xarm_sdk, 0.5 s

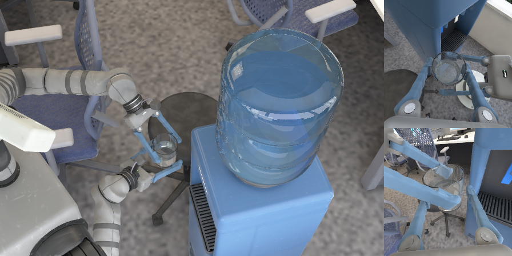R 468 81 803, 92 19 -35, 20 -98 0, 98. L 473 78 842, 15 -70 -70, -98 -20 0, 80. Camera -1 -620 2227, 35 43 -83, 79 -62 2
right.set_servo_cartesian([468.4, 81.3, 803.5, -179.4, -69.8, 10.8])
right.set_gripper_position(674)
left.set_servo_cartesian([472.6, 78.1, 842.5, -179.6, -45.8, -78.7])
left.set_gripper_position(546)

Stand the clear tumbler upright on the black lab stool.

right.set_servo_cartesian([407.0, 43.9, 803.5, -179.5, -69.8, 10.8])
left.set_servo_cartesian([485.7, 85.5, 829.4, -179.6, -45.8, -75.7])
left.set_gripper_position(481)
